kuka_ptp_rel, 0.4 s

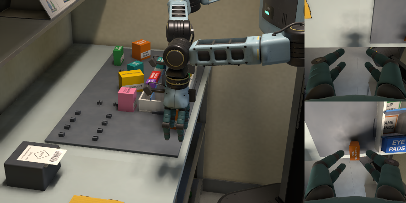R joints 78 6 -88 75 -102 88 14, 475 41 116, 0 -1 -100, -57 -82 1, 49, tips 19 -33 131, 19 32 131, -19 32 131, -19 -33 131. L joints 89 43 -98 76 -89 82 -87, 559 261 135, 0 0 -100, -51 -86 0, 49, tips 19 33 131, 19 -32 131, -19 -32 131, -19 32 131. Torso joints 682. Base. Camera 992 1365 810, -28 -85 -45, -95 31 0

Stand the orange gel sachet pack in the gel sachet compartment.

R: GRIP(48.8)
L: PTP_REL {A1 -0.03, A2 0.03, A3 0.01, A4 -0.05, A5 0.02, A6 -0.03, A7 -0.08}
L: GRIP(48.5)
